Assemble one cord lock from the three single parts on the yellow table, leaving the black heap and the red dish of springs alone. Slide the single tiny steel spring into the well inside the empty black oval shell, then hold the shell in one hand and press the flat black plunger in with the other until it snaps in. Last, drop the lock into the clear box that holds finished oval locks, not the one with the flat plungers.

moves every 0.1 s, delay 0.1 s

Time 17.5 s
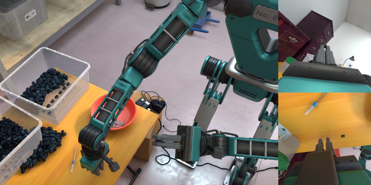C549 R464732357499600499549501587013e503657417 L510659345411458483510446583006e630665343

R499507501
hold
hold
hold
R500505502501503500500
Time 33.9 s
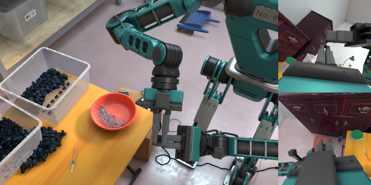C549 R512651339491564424401504515012e486641442 L510659345411458483510446583006e630665343

R499501501
R499502502
R500502502
R500502501
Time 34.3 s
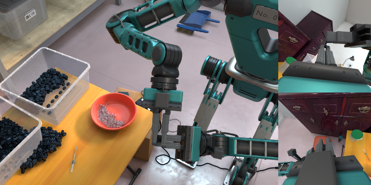C549 R512652339491564424401504515012e486641442 L510659345411458483510446583006e630665343

R499502500
R498502500498499501500
R499502501496498502500
R500500501493498504500
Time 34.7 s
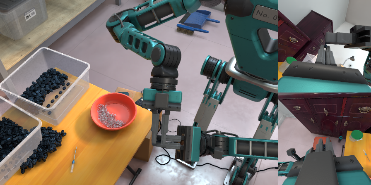C549 R512652339491563423401503514012e486641444 L510659345411459483510445583006e630665343

R502500502491497506500 L500499500
R502500502494498504500
hold
hold
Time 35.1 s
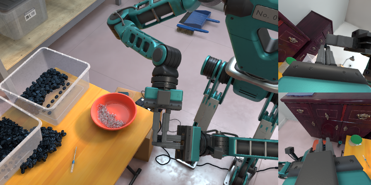C549 R512652340490555417401498511012e486642449 L510658345411458483510446583006e630665343

hold
R500502501
R500504502
R500506504
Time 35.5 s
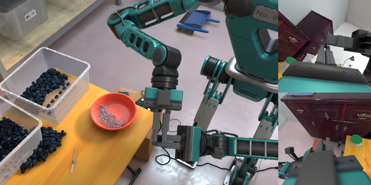C549 R512653340490555417401498511012e486642449 L510659345411458483510446583006e630665343

R501507505500500500500
R501509506
R501510506
R501510505
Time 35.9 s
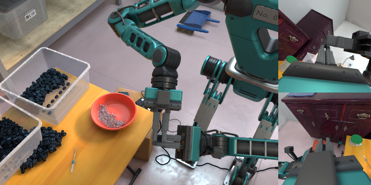C549 R512654342490553416401498511012e486642452 L510660346410459484510446583007e630665343

hold
hold
R500506503
R500501500
R500497497
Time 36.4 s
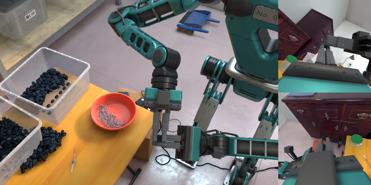C549 R513655342490553416401498511012e487642453 L510660346410459484510446583006e630665343

R500496496
R500495497
R500496497
R500496497
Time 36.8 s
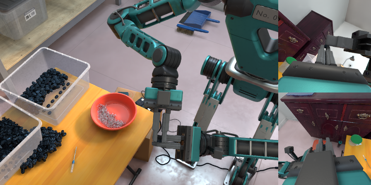C549 R512653340490555417401498511012e486642450 L510658345411458483510446583006e630665343

hold
hold
hold
L500502502500501500517
hold
